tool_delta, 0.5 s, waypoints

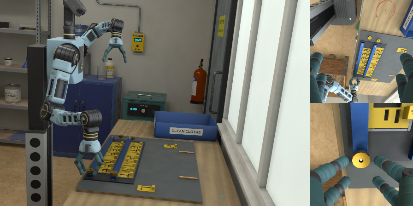R -229 596 1212, 1 100 -9, 100 -2 -7, 37, tips 18 -26 131, 19 26 131, -19 26 131, -19 -26 131. L -228 208 1928, 3 94 -34, 100 1 10, 112, tips 19 66 131, 19 -66 131, -19 -66 131, -19 66 131. Base. Camera 652, 2 23 97, 100 -7 0

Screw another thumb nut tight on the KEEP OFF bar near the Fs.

R513518500487503353499t500500500i500500500m500499500r500500500 L500500500500500500500 B500500500
